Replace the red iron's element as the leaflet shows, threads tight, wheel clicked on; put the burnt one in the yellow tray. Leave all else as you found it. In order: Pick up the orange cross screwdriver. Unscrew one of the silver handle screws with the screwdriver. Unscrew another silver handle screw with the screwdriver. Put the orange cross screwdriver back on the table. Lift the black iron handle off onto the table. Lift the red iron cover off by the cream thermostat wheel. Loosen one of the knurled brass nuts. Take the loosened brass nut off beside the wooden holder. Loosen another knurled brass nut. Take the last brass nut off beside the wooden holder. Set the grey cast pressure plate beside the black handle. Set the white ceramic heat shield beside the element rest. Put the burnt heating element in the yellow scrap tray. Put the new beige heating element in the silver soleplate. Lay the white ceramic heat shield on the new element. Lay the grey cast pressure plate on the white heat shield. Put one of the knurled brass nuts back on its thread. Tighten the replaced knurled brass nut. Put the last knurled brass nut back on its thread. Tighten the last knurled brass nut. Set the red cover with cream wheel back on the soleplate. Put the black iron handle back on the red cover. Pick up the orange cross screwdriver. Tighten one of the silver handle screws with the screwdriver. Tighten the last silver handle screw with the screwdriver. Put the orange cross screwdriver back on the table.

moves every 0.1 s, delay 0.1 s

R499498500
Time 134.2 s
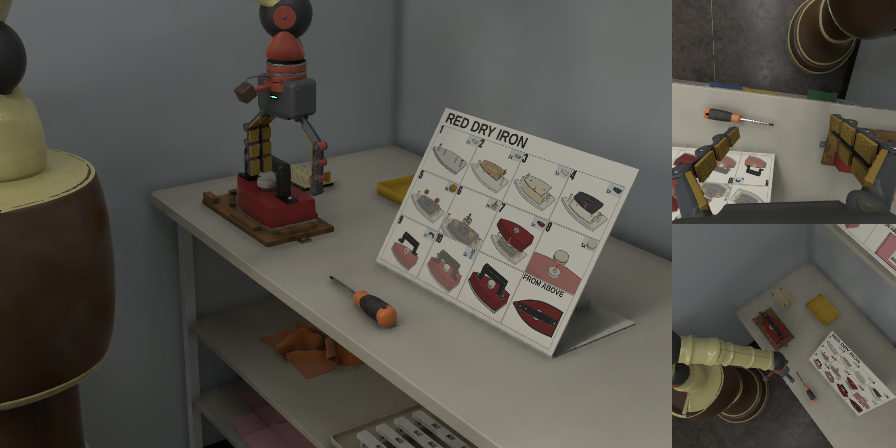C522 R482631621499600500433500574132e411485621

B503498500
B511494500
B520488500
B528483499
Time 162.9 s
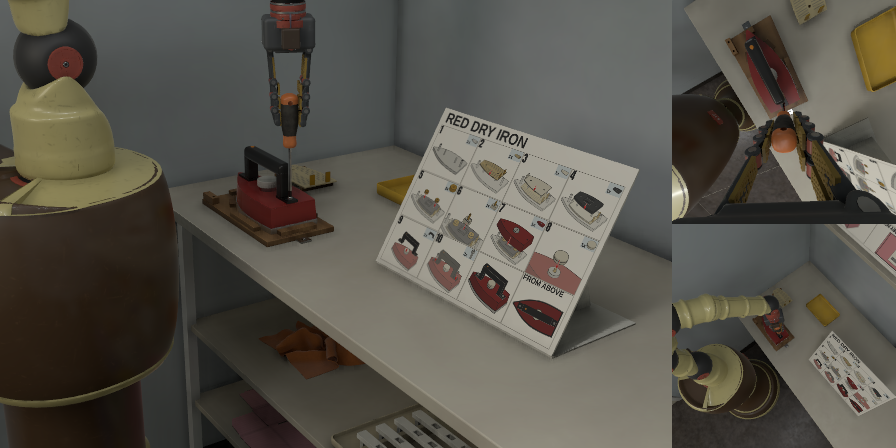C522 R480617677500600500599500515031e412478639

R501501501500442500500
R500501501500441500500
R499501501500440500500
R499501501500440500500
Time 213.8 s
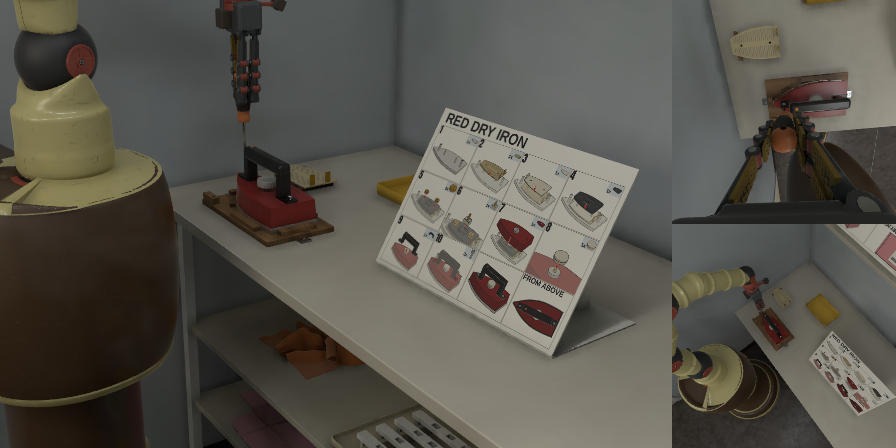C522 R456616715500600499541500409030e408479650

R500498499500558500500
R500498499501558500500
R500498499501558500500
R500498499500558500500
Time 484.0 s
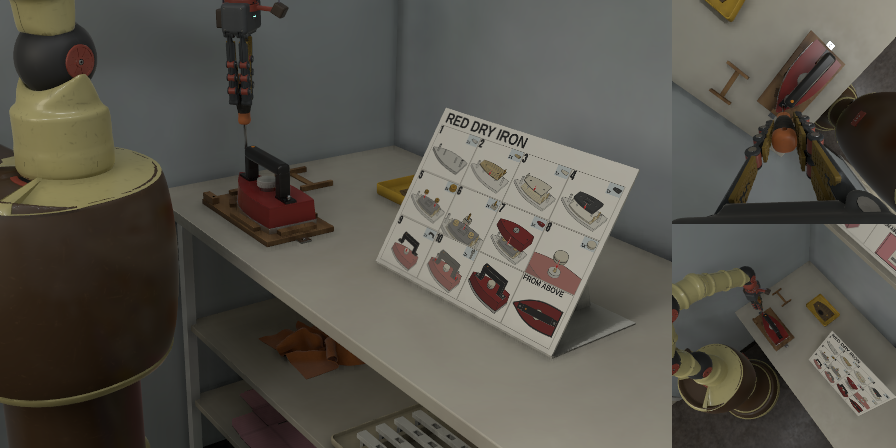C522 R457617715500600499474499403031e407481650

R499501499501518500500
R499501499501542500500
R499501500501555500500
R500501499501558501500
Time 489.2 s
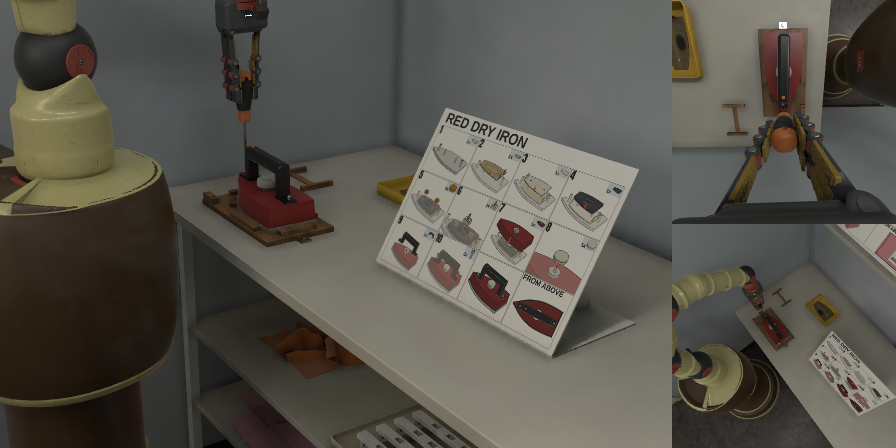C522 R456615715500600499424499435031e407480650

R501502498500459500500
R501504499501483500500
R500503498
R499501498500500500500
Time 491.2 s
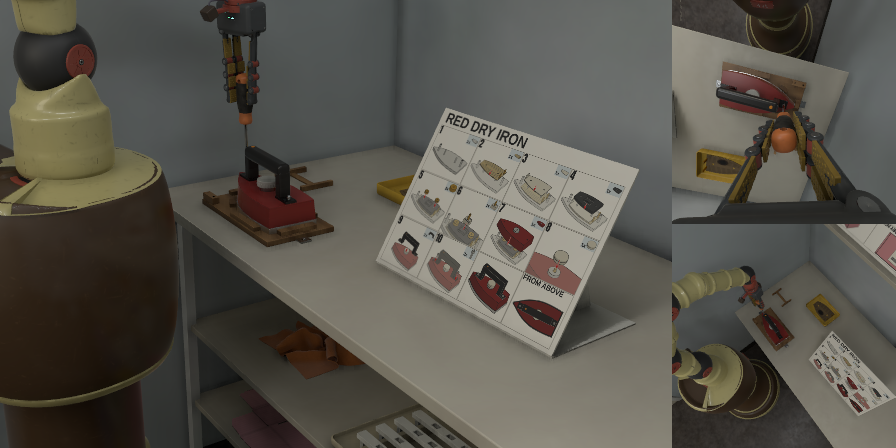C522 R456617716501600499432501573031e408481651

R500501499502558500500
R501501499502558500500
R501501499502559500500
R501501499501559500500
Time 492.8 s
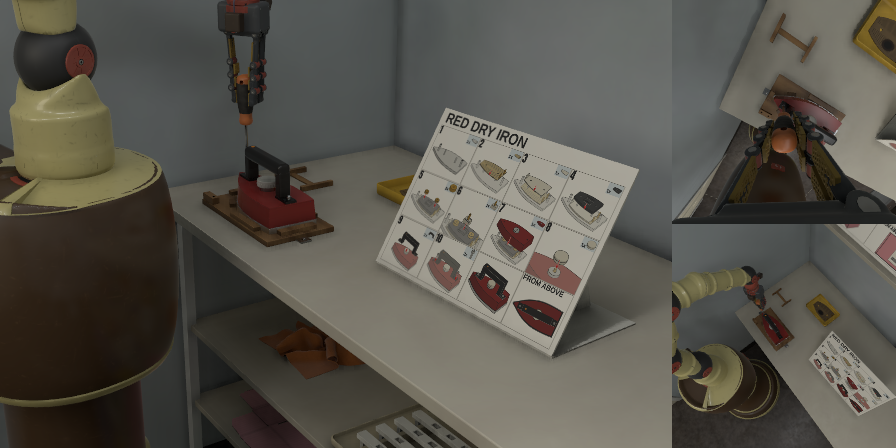C522 R457617716500600499591500460031e408481651

R499493499500475500500
R499495500500453500500
R499498500500443500500
R500498500500442500500
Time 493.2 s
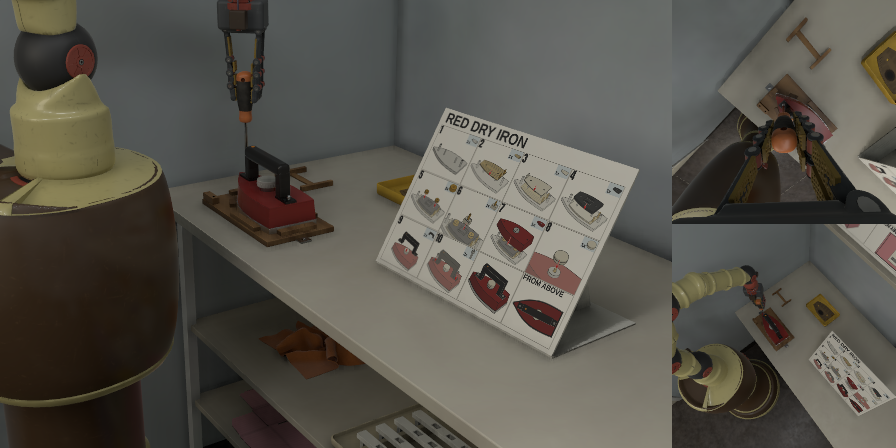C522 R457616716500600500600500495031e408480650

R499498499500442500500
R499498499500442500500
R499498498500442500500
R499498498500442500500
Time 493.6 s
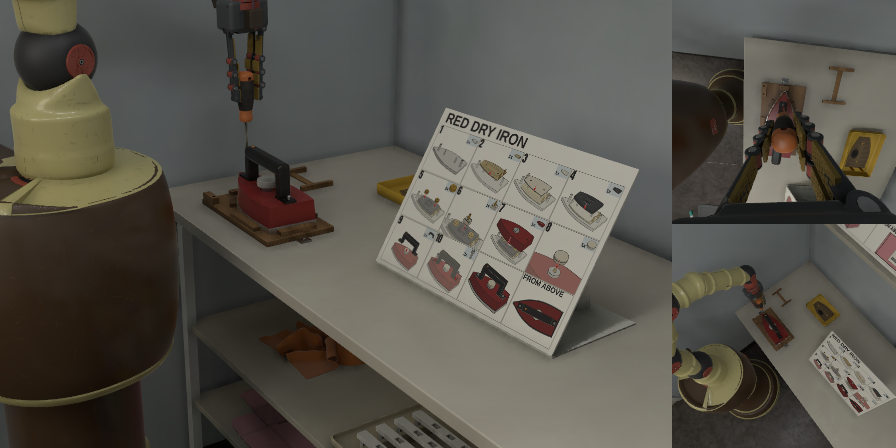C522 R457616716500600500567500574031e408480650

R499498498500442500500
R499499498500442500500
R499499498500442500500
R500498498499442500500
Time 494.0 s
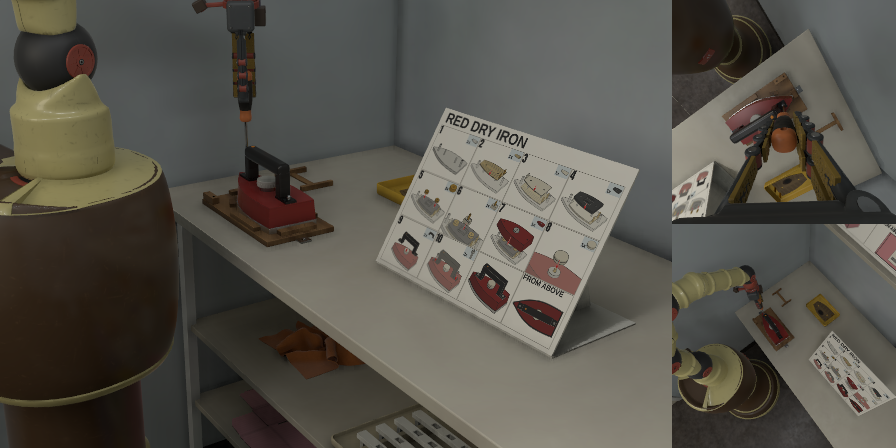C522 R456616716500600500486500599031e407480650

R500498497499442500500
R500498497500442500500
R500499497500442500500
R500498498500442500500
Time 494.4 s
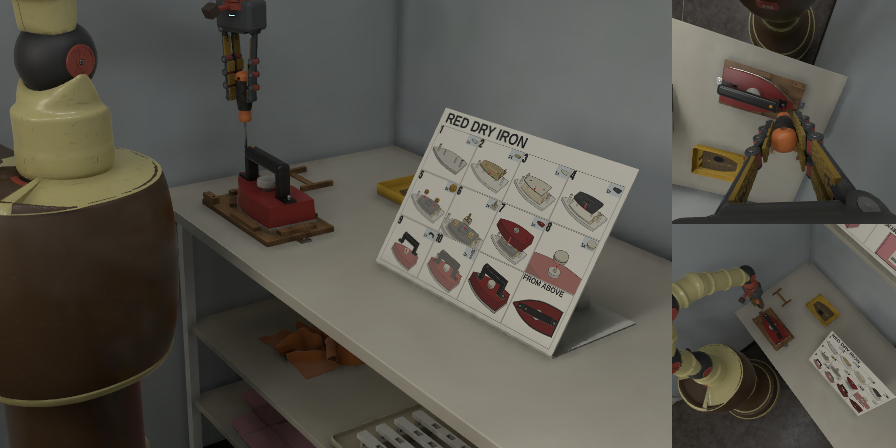C522 R456616716500600500415500552031e407480650

R500498498500441500500
R501498498500441500500
R501499498500442500500
R501499498500442500500
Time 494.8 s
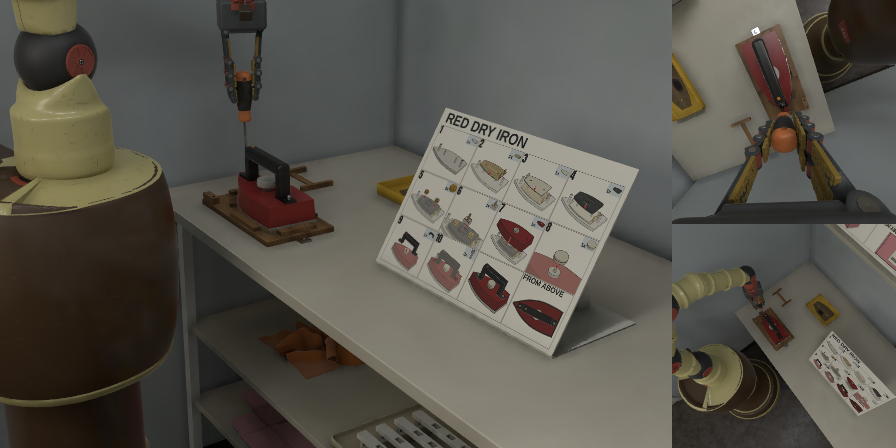C522 R456616715500600500406500467031e407480650

R501499498500442499500
R501500499500446499500
R500502499500466500500
R500504499
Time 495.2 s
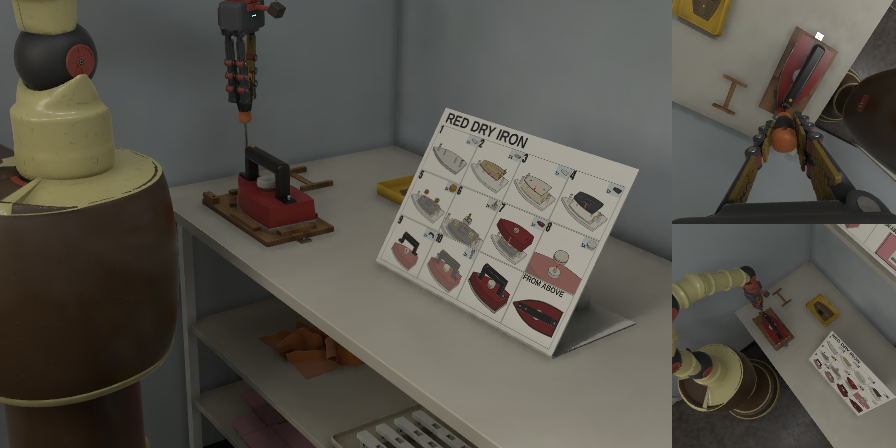C522 R457616715501600500463500407031e408480650

R500502498500498500500
hold
hold
R499501498501525500500
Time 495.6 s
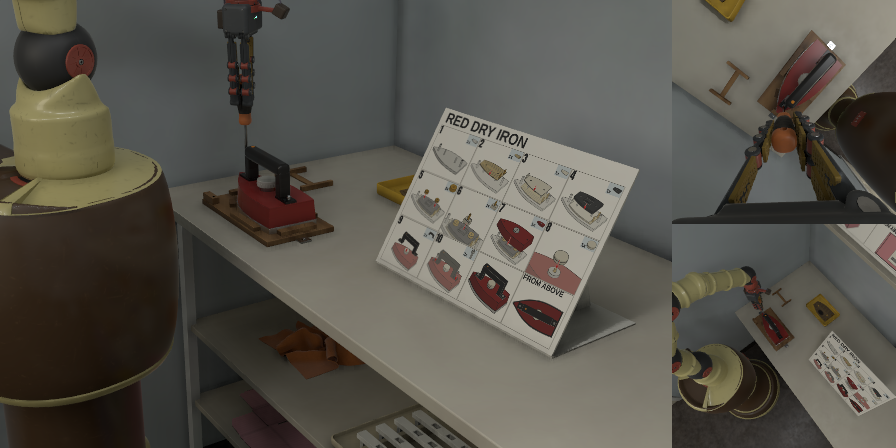C522 R457617715500600499474499404031e408480651

R499501499501549500500
R499501499501558500500
R499501499501559500500
R499501499501558501500
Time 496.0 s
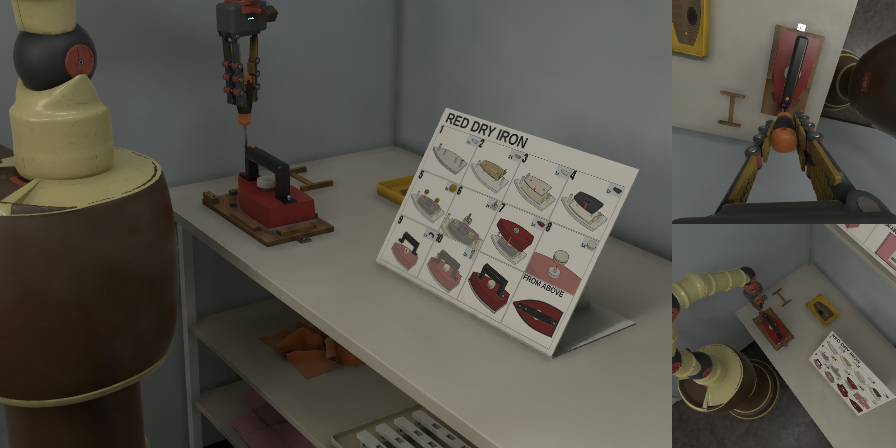C522 R457617715501600500425500434031e408480651

R499501499501558501500
R499501499501558500500
R499501499501558500500
R500501499501558501500
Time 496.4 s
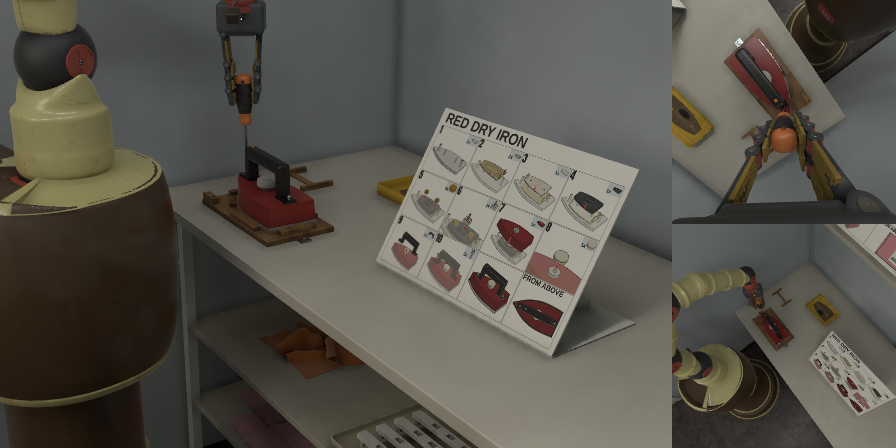C522 R456617716501600499401501516031e408480651

R500501500501559501500
R500501500501559500500
R500501499501558500500
R500501499502558500500
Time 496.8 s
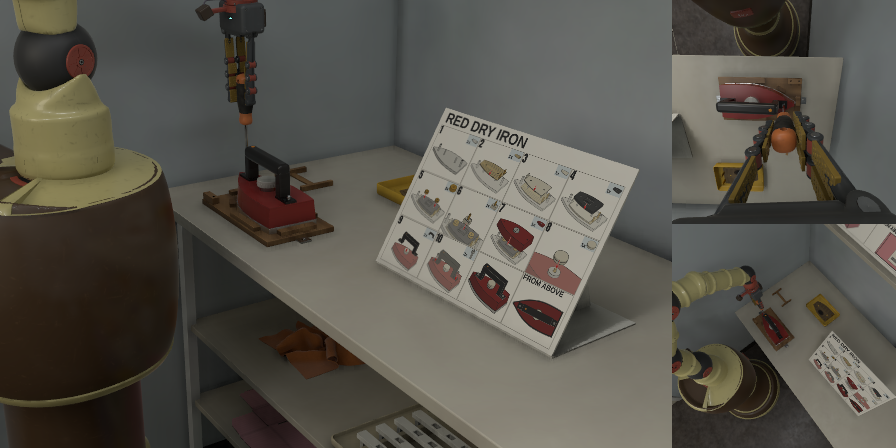C522 R456617716501600499450501587031e408480652

R500501499502558500500
R501501499502558500500
R501501499502558500500
R501501499501558500500
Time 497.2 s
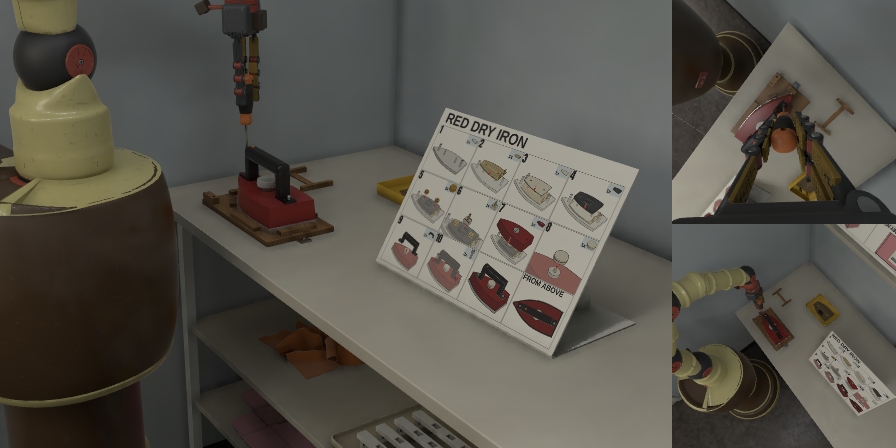C522 R457617716501600499535501594031e408480652

R501501499501558500500
R500501498502558500500
R500501498501558500500
R500501498501558500500
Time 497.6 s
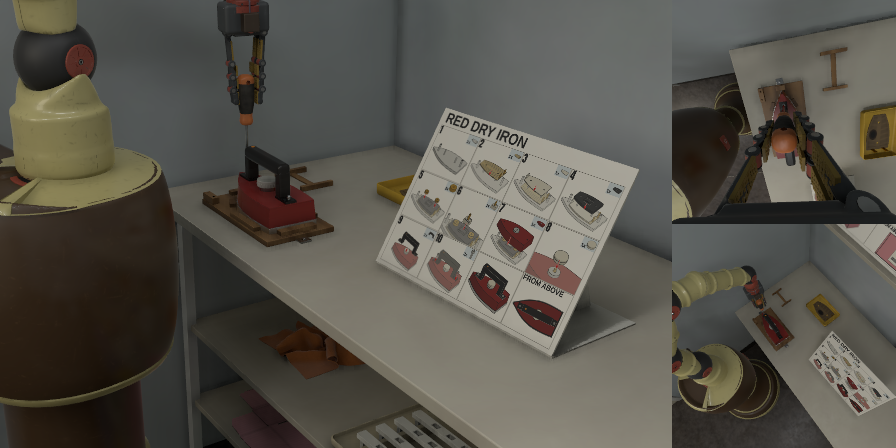C522 R457617716500600499594500533031e409481652

R500501498501554500500
R500501498501534500500
R500501498500512500500
R499501498500502500500
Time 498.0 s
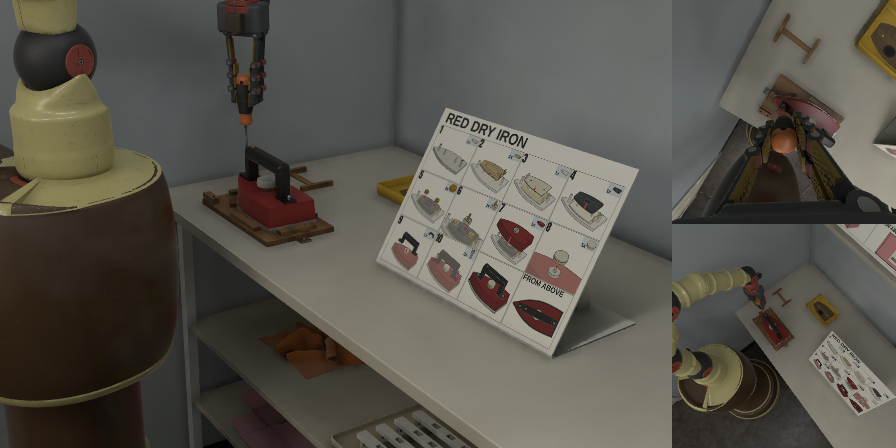C522 R457617716500600500592500460031e409480651

hold
R500500498
R500497498
R500493499500495500500
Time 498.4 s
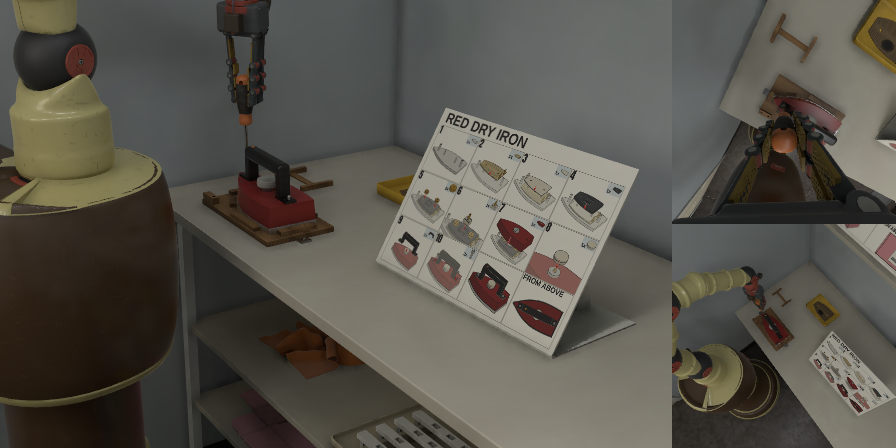C522 R457617716500600500592500460031e408480651

R499493499500475500500
R499495500500453500500
R499498500500444500500
R500498500500442500500
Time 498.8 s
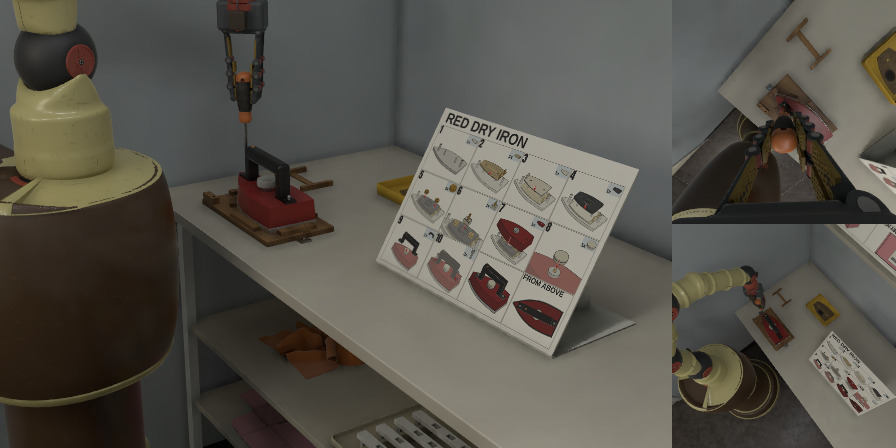C522 R457616716500600500600500496031e408480651

R500498499500442500500
R499498498500442500500
R499498498500442500500
R499498498500442500500
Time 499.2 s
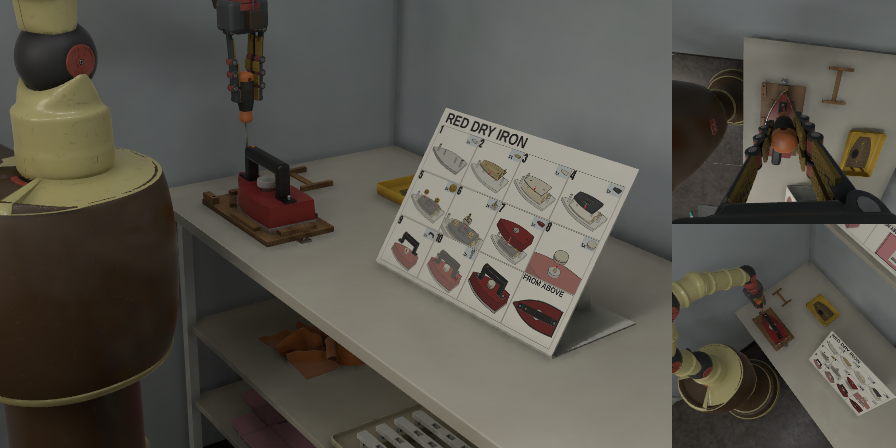C522 R457616716500600500559500581031e408480651

R499498498500442500500
R499498498500442500500
R500498498500442500500
R500498497499442500500
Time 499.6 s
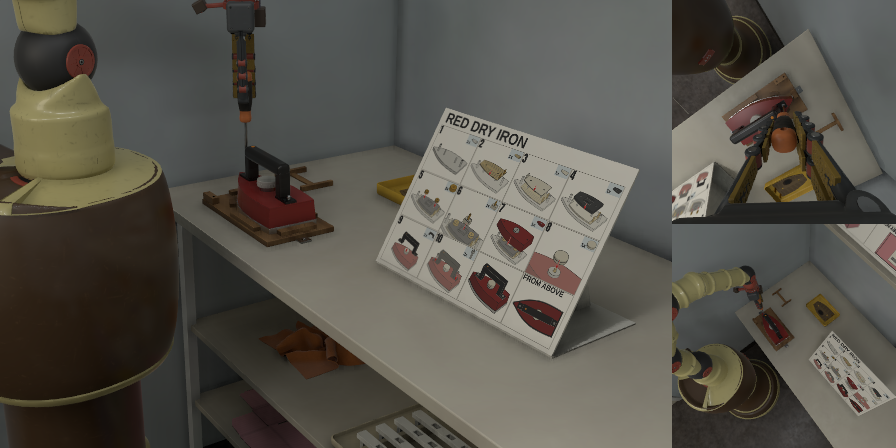C522 R456616716500600500486500599031e408480650

R500498497499441500500
R500498498500441500500
R500499498500442500500
R500499498500442500500
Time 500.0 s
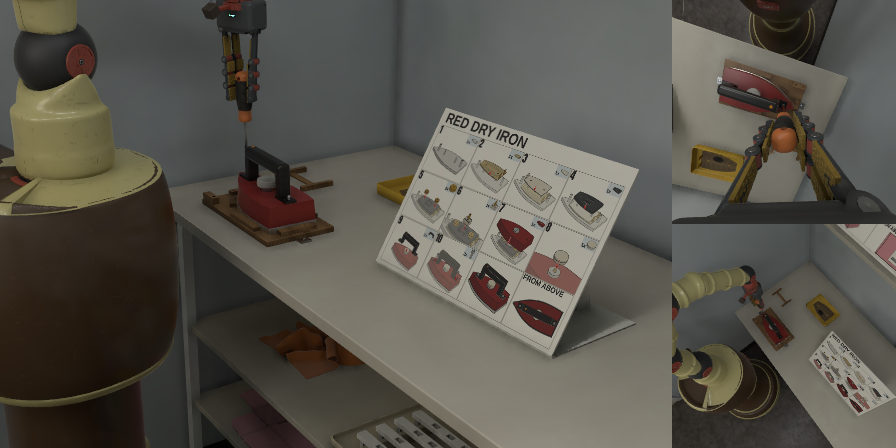C522 R456616716500600499414500552031e408480650

R501498498500442500500
R501498498500442500500
R501498498500442500500
R501499498500442500500
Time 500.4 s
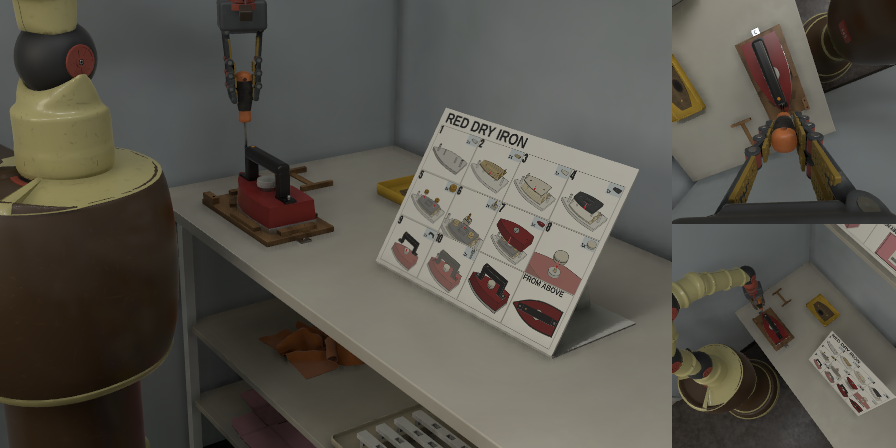C522 R457616715500600499406499467031e408480650

R501499499501442500500
R501500499501446500500
R500502499500466499500
R500504498500488499500
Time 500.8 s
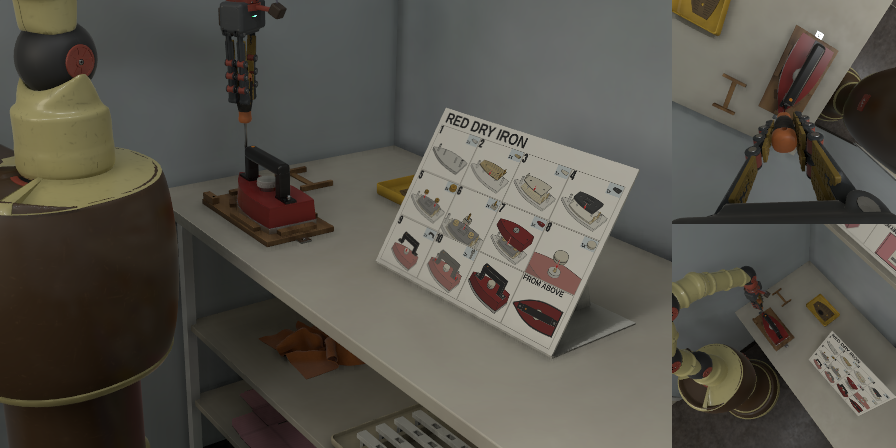C522 R457616715500600500463500407031e408480651

R500502498500498500500
R500501499
hold
hold
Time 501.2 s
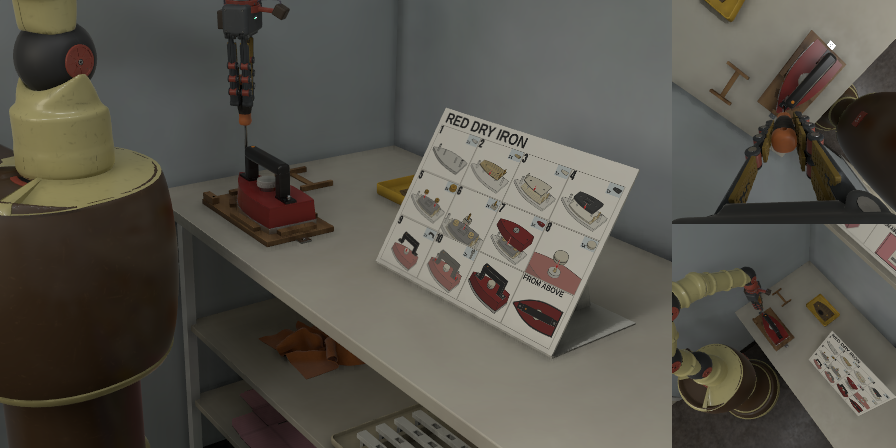C522 R457617715500600500473500404031e408480651

R499501498501524500500
R499501498501549500500
R499501498501558500500
R499501499501559500500
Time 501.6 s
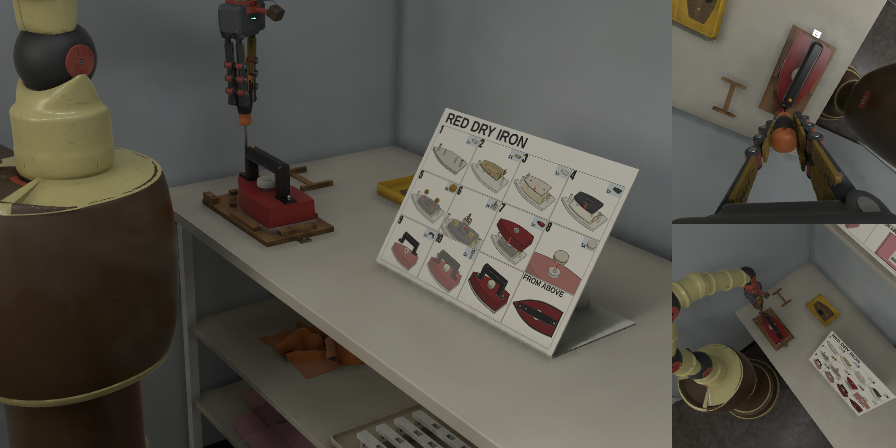C522 R457617715500600500441500419031e408480651

R499501499501559500500
R499501499501558500500
R499501499501558501500
R500501499501558501500
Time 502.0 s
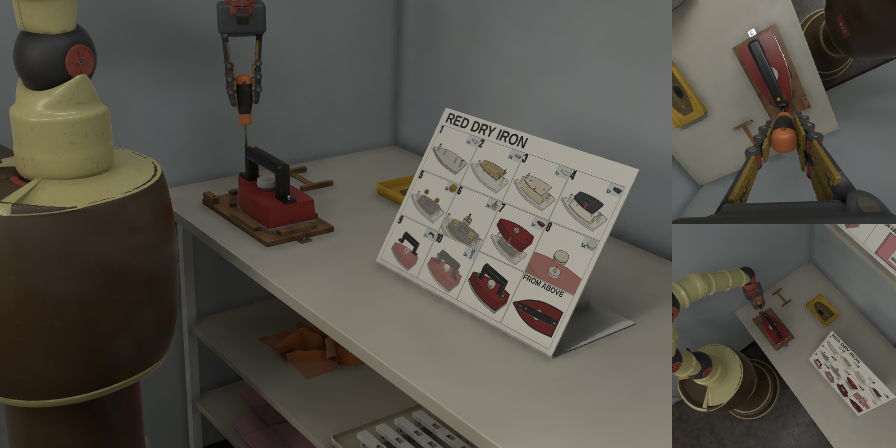C522 R456617715501600499400501494030e408480651

R500501499501558501500
R499501499501558500500
R499501499501558500500
R500501499501558500500
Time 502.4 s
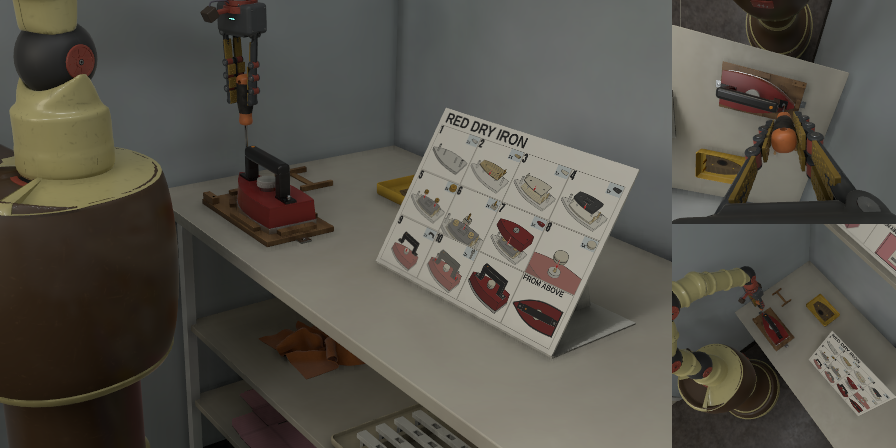C522 R456617716501600499432501573030e408480651

R500501499501559501500
R500501499501559501500
R500501499502558500500
R500501499502558500500
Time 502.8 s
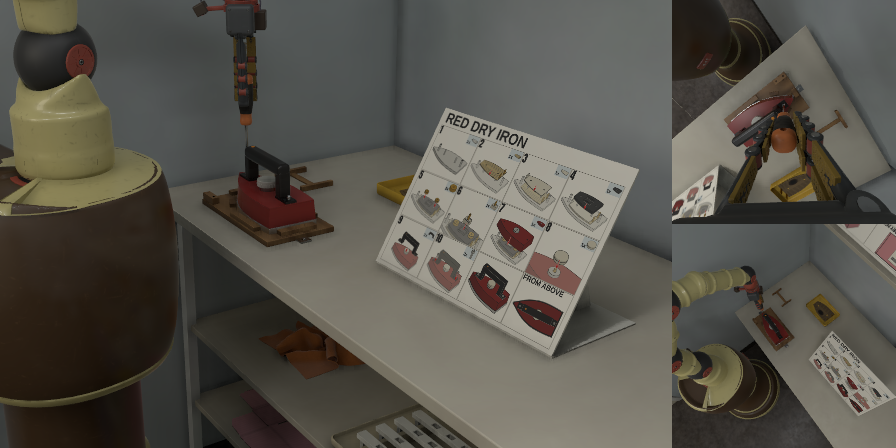C522 R457617716500600499514501599030e409480652

R501501499502558500500
R501501499501558500500
R501501499501558500500
R500501498501558500500
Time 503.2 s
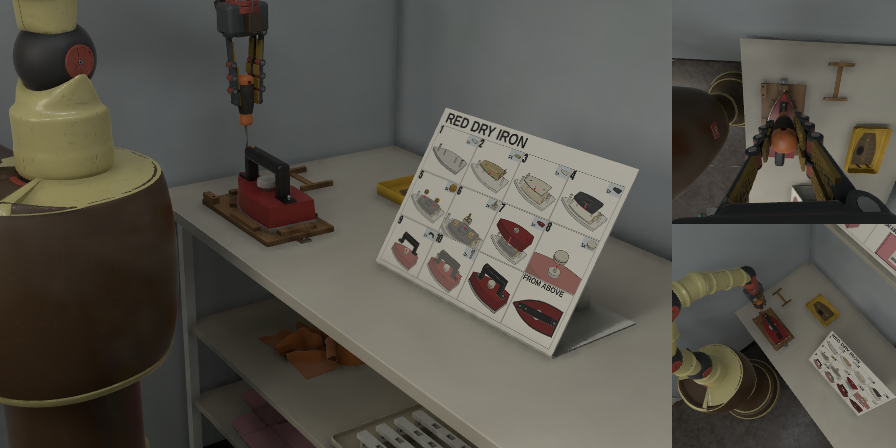C522 R457617716500600499585501553031e409480652

R500501498501558499500
R500501498501554499500
R500501498501534500500
hold
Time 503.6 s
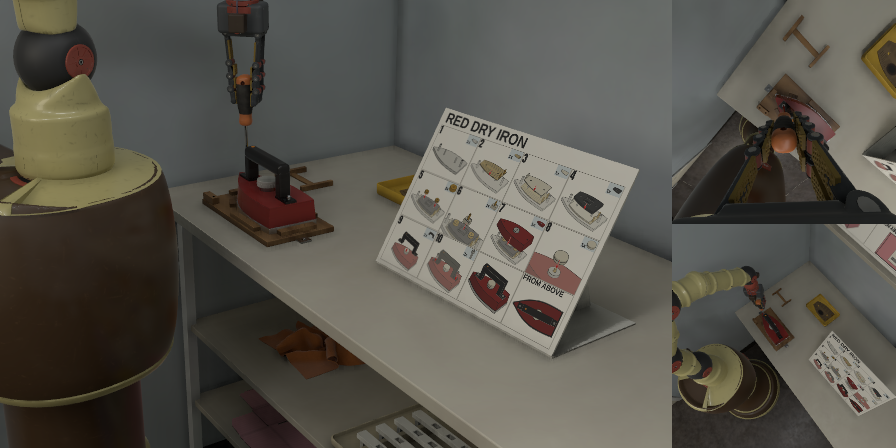C522 R457617716500600500593500464031e409480652

hold
R499501498500500500500
hold
hold
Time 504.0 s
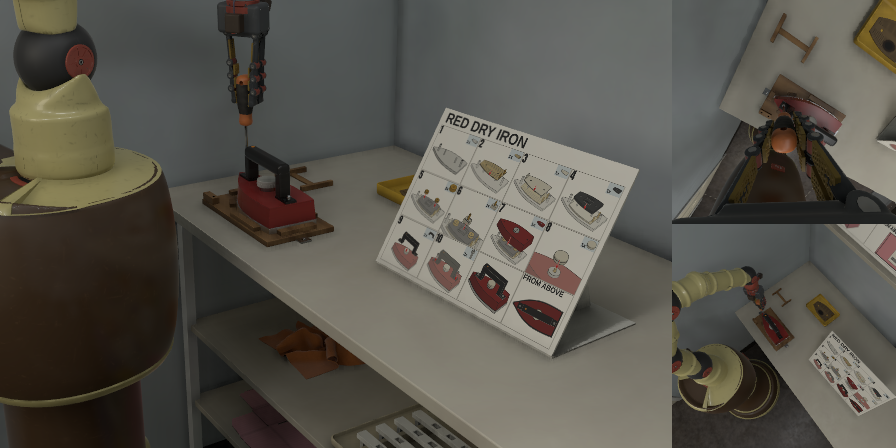C522 R457617716500600500592500460030e409480652

R500497498
R500493499500495500500
R500493499500475500500
R499495500500453500500
